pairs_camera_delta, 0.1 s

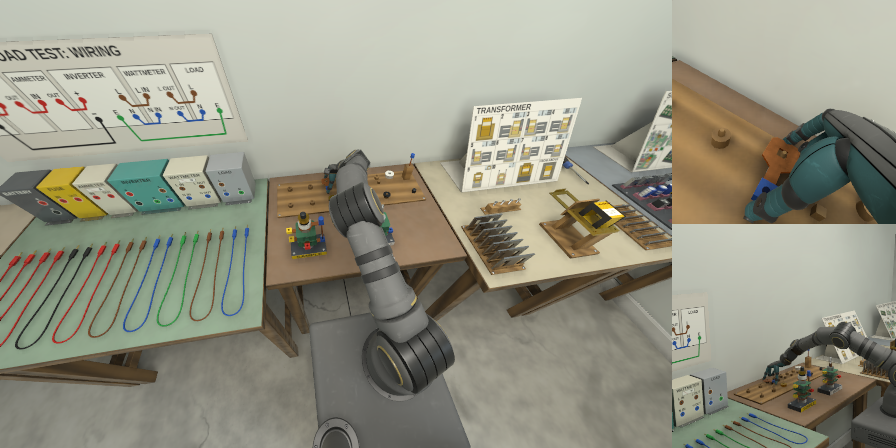R -35 -158 880, -39 61 69, -16 -78 61, 47, tips 13 -1 105, 13 81 106, 6 38 53. Base. Head -10 52. Camera 613, 0 -61 -79

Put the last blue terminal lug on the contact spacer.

position x=+0 y=+2 z=+3 grip=+1 thumb thumb_x=+0 thumb_y=-1 thumb_z=+0 index index_x=+0 index_y=+1 index_z=+0 middle middle_x=+0 middle_y=+0 middle_z=+0 | base forward=+0 left=+0 turn_left=+0.0
